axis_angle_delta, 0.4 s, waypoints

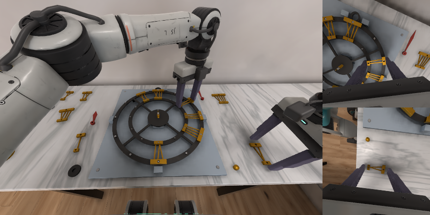R 287 -321 25, 0 0 -100, 100 -2 0, 82. L 488 -105 52, 0 0 -100, 52 -86 0, 67. Base. Head 0 46. Camera 151 0 358, 70 0 -72, 0 -100 0

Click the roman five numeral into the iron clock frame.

right position: -0.1 0.0 -1.1; rotation: 0.21 -0.98 -0.08 0.1
left position: 0.0 0.0 -0.9; gripper: 5.7
base: 0.0 0.0 0.0
head: -0.1 0.0
